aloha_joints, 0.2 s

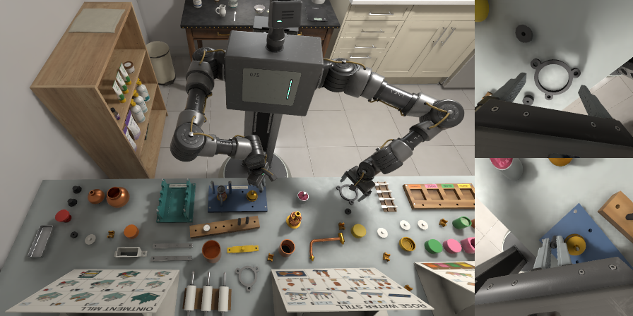R joints 89 4 -112 115 -58 -20 129, 393 17 75, 10 24 -96, 93 -38 0, 13. L joints 90 69 -121 123 -63 -17 87, 344 433 45, 0 0 -100, -80 -60 0, 104. Torso joints 728. Base. Camera 911 -43 1090, -54 -6 -84, -12 99 1
[1.573, 1.211, -2.120, 2.152, -1.102, -0.290, 1.519, 0.94, 1.551, 0.063, -1.956, 2.008, -1.016, -0.353, 2.252, 0.12, 0.728, 0.000, 0.000, 0.000]

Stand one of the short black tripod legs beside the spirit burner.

[1.573, 1.211, -2.120, 2.152, -1.102, -0.290, 1.519, 0.94, 1.552, 0.054, -1.959, 2.003, -1.023, -0.351, 2.258, 0.22, 0.727, 0.000, 0.000, 0.000]
